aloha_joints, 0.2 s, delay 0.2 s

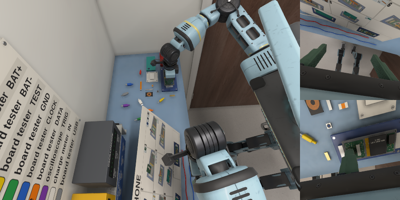R joints -8 122 26 107 109 -66 33, 479 -405 44, 0 0 -100, -4 -100 0, 0. L joints 147 25 -88 99 -66 98 -103, 460 78 217, 0 0 -100, 0 -100 0, 110. Torso joints 327. Base. Camera 555 204 796, 5 -55 -83, -99 5 -9
[2.560, 0.435, -1.536, 1.735, -1.154, 1.712, -1.805, 1.00, -0.132, 2.131, 0.453, 1.869, 1.903, -1.157, 0.584, 0.00, 0.327, 0.000, 0.000, 0.000]

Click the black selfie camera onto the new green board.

[2.559, 0.433, -1.537, 1.731, -1.155, 1.713, -1.807, 1.00, -0.153, 2.134, 0.451, 1.866, 1.895, -1.138, 0.587, 0.00, 0.327, 0.000, 0.000, 0.000]
